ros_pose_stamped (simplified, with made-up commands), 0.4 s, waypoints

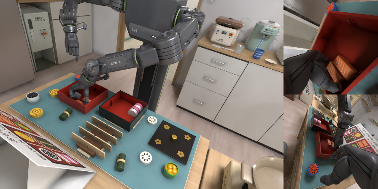R 351 -266 872, 0 0 -100, 60 80 0, 35, tips 13 7 104, 13 73 105, 5 37 62, -8 34 56, -18 33 50. L 513 -80 760, 34 23 -91, -2 97 24, 40, tips 12 -3 105, 12 -75 105, 5 -37 61, -8 -34 54, -18 -33 48. Base. Camera 927 381 1281, -75 -31 -59, -48 86 17
right_pose: {position: {x: 0.3510, y: -0.2663, z: 0.8717}, orientation: {x: -0.319, y: -0.948, z: -0.001, w: 0.001}}
right_gripper: {position: 0.0352}
right_thumb: {thumb_x: 0.0130, thumb_y: 0.0068, thumb_z: 0.1045}
right_index: {index_x: 0.0130, index_y: 0.0726, index_z: 0.1052}
right_middle: {middle_x: 0.0054, middle_y: 0.0366, middle_z: 0.0621}
right_ring: {ring_x: -0.0079, ring_y: 0.0339, ring_z: 0.0556}
right_little: {little_x: -0.0182, little_y: 0.0327, little_z: 0.0504}
left_pose: {position: {x: 0.5131, y: -0.0798, z: 0.7598}, orientation: {x: 0.011, y: 0.978, z: 0.120, w: 0.171}}
left_gripper: {position: 0.0404}
left_thumb: {thumb_x: 0.0121, thumb_y: -0.0032, thumb_z: 0.1045}
left_index: {index_x: 0.0124, index_y: -0.0754, index_z: 0.1053}
left_middle: {middle_x: 0.0051, middle_y: -0.0369, middle_z: 0.0605}
left_ring: {ring_x: -0.0082, ring_y: -0.0342, ring_z: 0.0536}
left_little: {little_x: -0.0182, little_y: -0.0335, little_z: 0.0483}
base: {forward: 0.0000, left: 0.0000, turn_left: 0.000}

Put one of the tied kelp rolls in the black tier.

right_pose: {position: {x: 0.3510, y: -0.2669, z: 0.8715}, orientation: {x: -0.319, y: -0.948, z: -0.001, w: 0.001}}
right_gripper: {position: 0.0353}
right_thumb: {thumb_x: 0.0130, thumb_y: 0.0067, thumb_z: 0.1045}
right_index: {index_x: 0.0131, index_y: 0.0727, index_z: 0.1052}
right_middle: {middle_x: 0.0055, middle_y: 0.0367, middle_z: 0.0615}
right_ring: {ring_x: -0.0079, ring_y: 0.0339, ring_z: 0.0553}
right_little: {little_x: -0.0181, little_y: 0.0327, little_z: 0.0505}
left_pose: {position: {x: 0.5128, y: -0.0743, z: 0.7693}, orientation: {x: 0.032, y: 0.956, z: 0.239, w: 0.166}}
left_gripper: {position: 0.0405}
left_thumb: {thumb_x: 0.0120, thumb_y: -0.0033, thumb_z: 0.1046}
left_index: {index_x: 0.0124, index_y: -0.0757, index_z: 0.1053}
left_middle: {middle_x: 0.0051, middle_y: -0.0370, middle_z: 0.0622}
left_ring: {ring_x: -0.0082, ring_y: -0.0344, ring_z: 0.0549}
left_little: {little_x: -0.0180, little_y: -0.0327, little_z: 0.0493}
